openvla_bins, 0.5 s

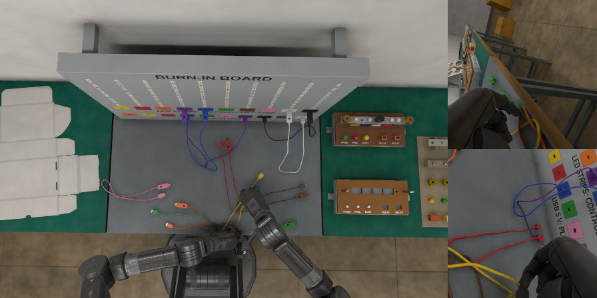R 106 171 1198, 24 -12 96, -71 -70 9, 0, tips 17 40 107, 19 52 108, 6 45 63, -10 42 56, -22 41 51. L 12 301 1232, 13 -37 92, -97 -26 3, 62, tips 14 6 124, 14 -98 125, 6 -43 74, -10 -40 66, -22 -39 60. Base. Camera 1275, 1 -13 -99

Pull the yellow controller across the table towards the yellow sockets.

105 100 67 133 130 111 0 128 128 128 128 128 128 128 128 128 128 128 128 128 128 128 128 128 128 128 128 128 155 128 125 129 129 130 129 128 128 128 128 128 128 128 128 128 128 128 128
